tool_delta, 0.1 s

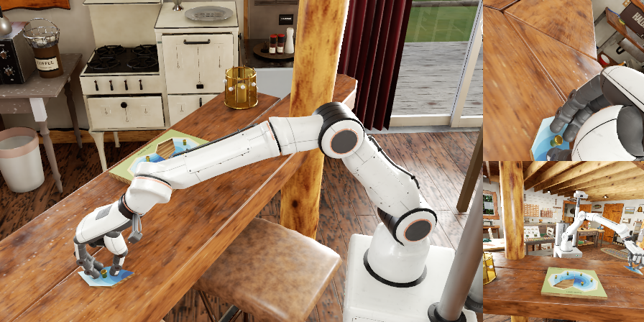R -335 859 821, -3 100 2, -100 -3 8, 20, tips 21 46 177, 34 87 178, 8 87 177, -14 57 92, -30 54 82. Base. Camera 895, 0 55 83, 100 0 0

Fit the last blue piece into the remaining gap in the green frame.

R498501498499502476501t500500500i500500500m500500500r500500501l501501502 B500500500
